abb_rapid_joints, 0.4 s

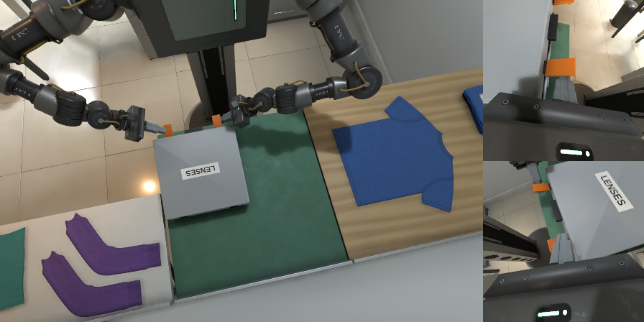R joints 45 80 -88 136 -24 -3 -136, 288 -241 134, 13 73 -67, 98 -18 0, 0. L joints 55 31 -106 124 -20 -22 -129, 268 -21 75, -11 -78 -62, -99 13 1, 0. Torso joints 810. Base. Camera 731 -36 1008, -29 6 -96, 22 97 -1
T_ROB_R: MoveAbsJ [45.0,80.0,-87.7,136.1,-24.2,-2.8,-135.7], vmax, fine, tool0;
T_ROB_R: g_MoveTo 0.0;
T_ROB_L: MoveAbsJ [54.8,31.4,-106.5,123.6,-19.7,-21.6,-129.3], vmax, fine, tool0;
T_ROB_L: g_MoveTo 0.0;
Set_torso [809.9];
Set_base [0.0,0.0,0.0];

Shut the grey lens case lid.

T_ROB_R: MoveAbsJ [38.2,77.8,-91.6,133.2,-17.1,-5.0,-143.8], vmax, fine, tool0;
T_ROB_L: MoveAbsJ [50.0,30.9,-107.7,117.8,-16.2,-19.3,-135.8], vmax, fine, tool0;
